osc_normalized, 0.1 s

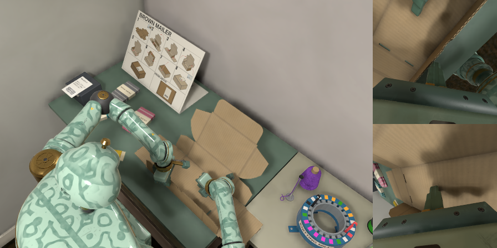R 481 -19 15, 13 58 -80, 6 -81 -58, 0. L 368 61 84, 0 -11 -99, -90 -42 5, 0. Base. Camera -30 -419 1258, 45 43 -79, 69 -72 0

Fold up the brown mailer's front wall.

[0.000, 0.000, 0.000, 0.000, 0.000, 0.000, 1.00, -0.083, 0.103, -0.022, -0.093, 0.055, 0.192, 1.00, 0.000, 0.000, 0.000]
